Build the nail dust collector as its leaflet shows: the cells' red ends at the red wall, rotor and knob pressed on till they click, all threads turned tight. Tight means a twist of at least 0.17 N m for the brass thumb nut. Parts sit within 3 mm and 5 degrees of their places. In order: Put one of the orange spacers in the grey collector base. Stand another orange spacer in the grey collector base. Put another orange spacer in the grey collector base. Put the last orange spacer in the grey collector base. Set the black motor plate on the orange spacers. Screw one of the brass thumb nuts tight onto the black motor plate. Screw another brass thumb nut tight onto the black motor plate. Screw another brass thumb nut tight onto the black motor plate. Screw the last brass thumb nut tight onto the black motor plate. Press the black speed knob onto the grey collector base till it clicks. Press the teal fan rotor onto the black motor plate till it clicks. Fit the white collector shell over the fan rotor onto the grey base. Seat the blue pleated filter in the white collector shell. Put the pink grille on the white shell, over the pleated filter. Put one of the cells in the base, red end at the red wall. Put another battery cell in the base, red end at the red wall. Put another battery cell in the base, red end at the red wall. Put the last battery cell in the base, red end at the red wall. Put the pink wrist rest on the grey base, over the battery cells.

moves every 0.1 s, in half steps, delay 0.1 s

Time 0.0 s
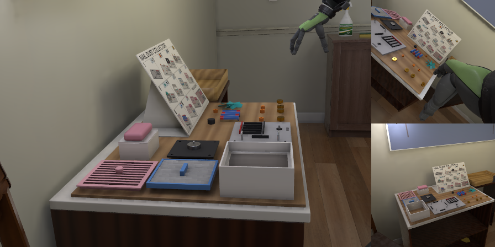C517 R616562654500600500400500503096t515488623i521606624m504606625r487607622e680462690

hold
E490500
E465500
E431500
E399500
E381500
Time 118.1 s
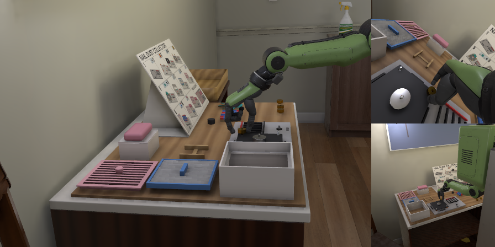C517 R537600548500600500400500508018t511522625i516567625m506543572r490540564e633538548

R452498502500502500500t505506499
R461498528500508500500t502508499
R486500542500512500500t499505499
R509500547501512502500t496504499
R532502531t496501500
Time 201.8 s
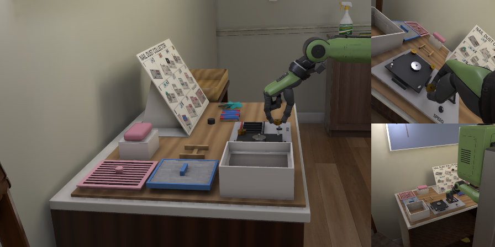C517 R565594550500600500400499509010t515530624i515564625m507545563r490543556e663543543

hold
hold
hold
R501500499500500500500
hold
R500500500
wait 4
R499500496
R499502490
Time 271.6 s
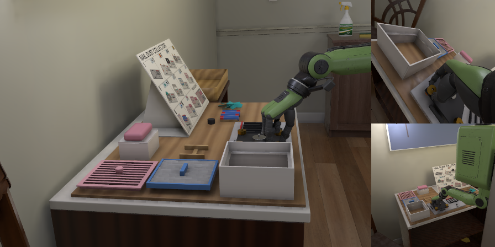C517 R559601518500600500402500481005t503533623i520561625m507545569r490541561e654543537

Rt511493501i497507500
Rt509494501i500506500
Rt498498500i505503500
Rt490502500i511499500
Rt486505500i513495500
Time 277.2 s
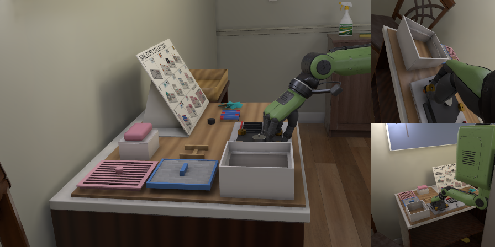C517 R559601519491598517410500456008t517531624i516563625m506544569r490541561e655543536

Rm500500497
Rt502536482i507463480m500500497r500501498
R500498496
Rm500501498r500501498
hold
hold
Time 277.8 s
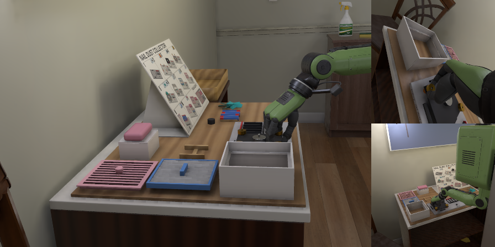C517 R559601519491598517410500456008t517531623i515563625m506544564r490542556e655543536

R499498498495506498500
R499498498489514496500
R499498498488518495500
R498498501488518495500
R498498501487520495500
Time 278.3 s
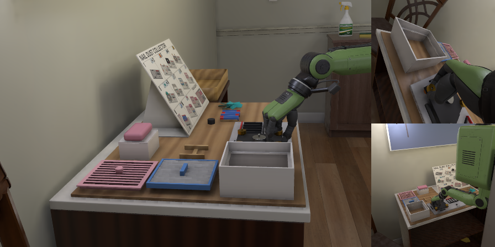C517 R559601519496599511406500465008t515531623i515563625m506545564r490543556e655543536

R498498501487520495500
R498498501487518497500t504530487i505469485m500501498r500501499
R499498503487518497500t504524491i504475489
R499498503487518497500t504517495i502483494
R500500500487518497500t505520493i500480492
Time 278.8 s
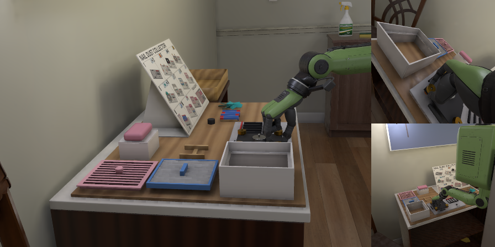C517 R559601519500600500402500482009t513531623i521563625m506545562r490543555e655543537

R502500499487518497500t505525491i499476490
R501500502488518499500t507524491i502478491
R501500502487520500500t507516495i500484494
R501500502487520500500t508518494i499482493
R501500502487520500500t509523492i500478491m500500501
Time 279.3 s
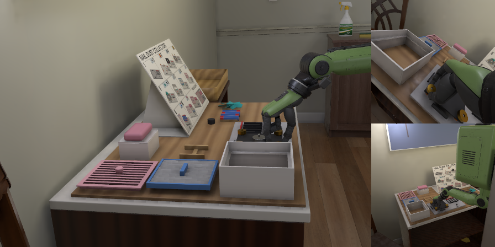C517 R559601519500599487400500500008t511531623i518562625m506546562r490544555e655543539

R502500504487518500500t511527489i504475489r500500501
Rt512531487i505472487
Rt513534484i506469484
Rt514538481i507465481
R501500502500502500500
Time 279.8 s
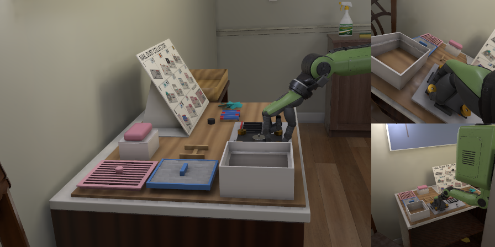C517 R559601519498598481400500509007t510532623i517562625m506545563r490544556e656543539

Ri506465481
Rt514537481
hold
hold
R500500504t516537481
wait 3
Rt509520493i503481493
Rt499500500i500499500
Rt500498500i499501500
Rt501497500i499502500
Rt501497500i500503500
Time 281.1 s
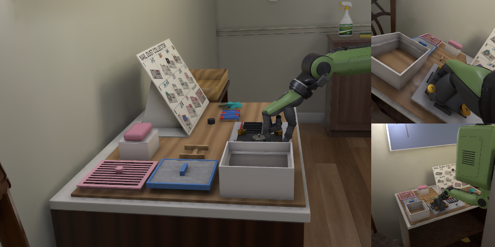C517 R559601519498598481400500510011t510529623i516565625m506546563r490544556e656543540

R501500502t501497500i500503500
Rt500498500
Rt501497501i499501500m500499504r500498504
R500500500503496501500t503498501m500498507r500497506
R500500500509488500500i499501500m500498507r500497507
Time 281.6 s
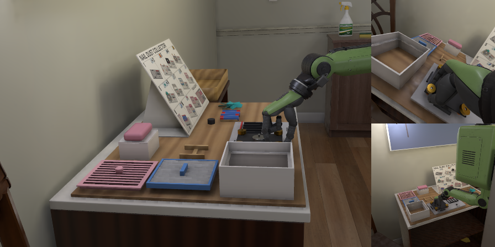C517 R560601519498598481401500510016t511526623i516568625m506545564r490543557e657543540

R499498498513484498500m500499506r500499505
R499498498513482500500t501500500m500500505r500500504
R499498498513482500500t501500500m500500502
R499500498513480500500m500501502
R498500496513480500500
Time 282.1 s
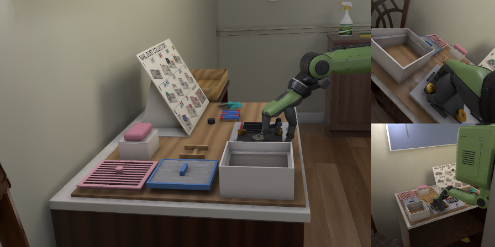C517 R560601520500600490400500496017t514525624i515569625m506543573r490540565e655543539

R501500497512482501500
R501500497510486502500
hold
hold
R500500500500500500500
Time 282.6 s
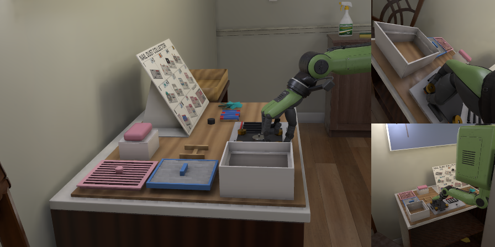C517 R559601520500600500402500482017t515525624i515569625m506544574r490540566e655543538

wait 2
R500480500t501496500i500504500
R496460504500502500500
R480452523500508500500
R463454543500516500500
R447456560499522498500t500499500
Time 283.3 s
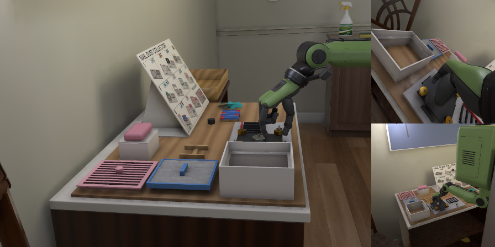C517 R557593523500600500401500486023t515521624i515573625m506544574r490540566e654543539

R438458569500526500500
R434460573500526500500
R435460575502526499500
R435458575503526501500
R435458577503526501500
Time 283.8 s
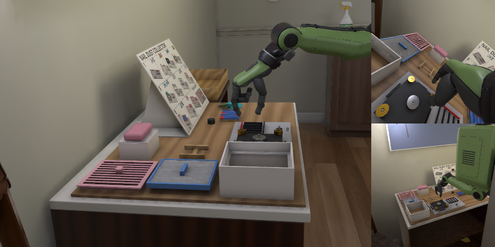C517 R541582541500600500400500510023t515520624i515573625m506544574r490540566e639541551

R437458576503526501500
R437458576502526499500
R437458576502526499500
R440456577503526501500
R443454578501526502500
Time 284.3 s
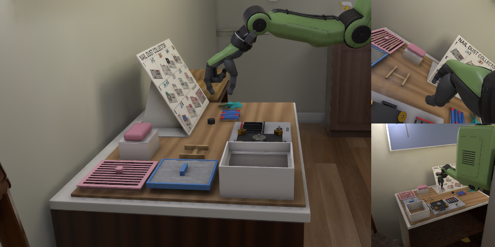C517 R524571560501600501406500533023t515520624i515573625m506544574r490540566e621534560

R443454578501526502500
R447458573500524500500
R456462564500520500500
R466468553500516500500
R476474541501512502500
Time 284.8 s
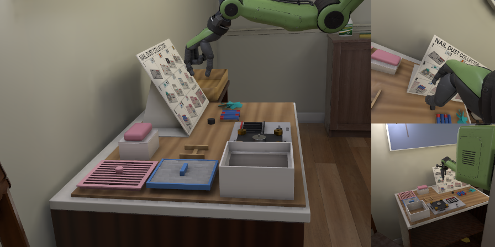C517 R510561578501600501415500552023t515520624i515573625m506544574r490540566e605523566

R487484524
hold
R501500502500500500500
R502500499
B500500499
B500500489
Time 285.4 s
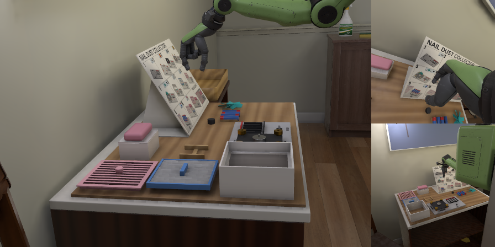C517 R507558583500600501417500556023t515520624i515573625m506544574r490540566e602519568

B500500471
R502500504 B500500455
R503500505 B500500450
B500500457
B500500474
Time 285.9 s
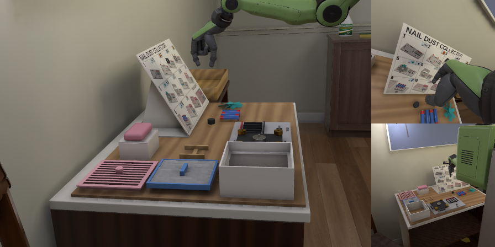C517 R518558601500600501424500565023t515520624i515573625m506544574r490540566e610519576

R498500494500500500500
R495498493
hold
R501500502
hold
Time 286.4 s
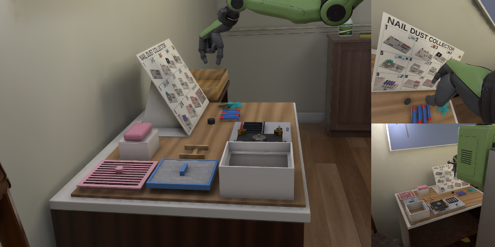C517 R522558608500600501427500568023t515520624i515573625m506544574r490540566e613519579

hold
hold
hold
R500506500e500506500
R500518500e500518500
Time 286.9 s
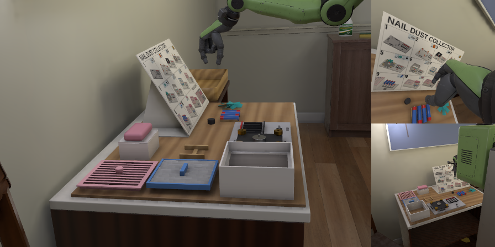C517 R522558608500600501427500568023t515520624i515573625m506544574r490540566e613519579

R500530500e500530500
R500540500e500540500
R499550498e502544499
R499554498e502546499
R499550498e502546499
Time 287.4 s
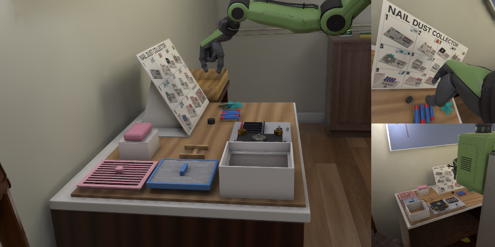C517 R522567608500600501427500568023t515520624i515573625m506544574r490540566e613527579

R500548500e500546500
R500544500e500546500
R502546499e500546500
R500544500e500544500
R500544500e500544500
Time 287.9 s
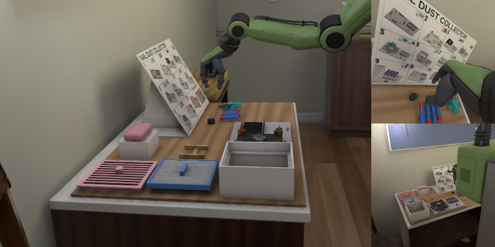C517 R522580608500600500427500568023t515520624i515573625m506544574r490540566e613540578

R499544498e500544500
R499546498e500544500
R500544500e500544500
R500542500e500544500
R502542499e500544500
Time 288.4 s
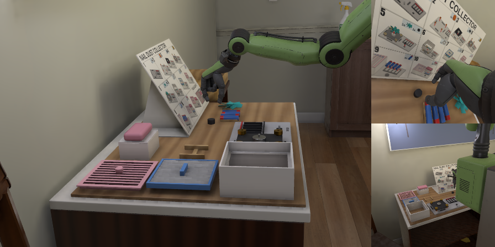C517 R522592608500600500427500568023t515520624i515573625m506544574r490540566e613552578

R502538499e500542500
R500528500e498538501
R500514500e498522501
hold
hold
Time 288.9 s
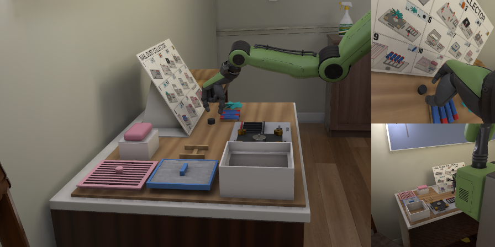C517 R522601608500600501427500568023t515520624i515573625m506544574r490540566e613562579

hold
R500502500
hold
hold
hold
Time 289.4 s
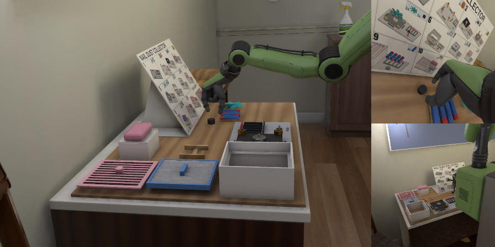C517 R522601608500600501427500568023t515520624i515573625m506544574r490540566e613561579

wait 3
R494506495500498500500
R490510490500496500500
R490514490500494500500
R491516491
R493518493498496501500
R494516495
